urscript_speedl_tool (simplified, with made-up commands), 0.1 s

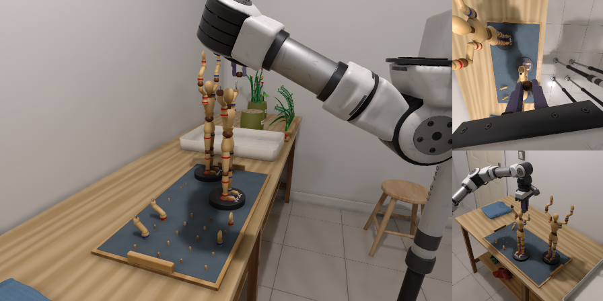R 41 60 865, 2 100 1, 100 -2 -8, 19. Base. Camera 486, 0 34 94, 100 -1 0

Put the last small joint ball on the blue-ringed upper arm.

speedl(in_tool([0.030, -0.019, 0.045, 0.00, 0.00, 0.00]), a=5)
rq_move(255)
set_base([0.000, 0.000, 0.00])
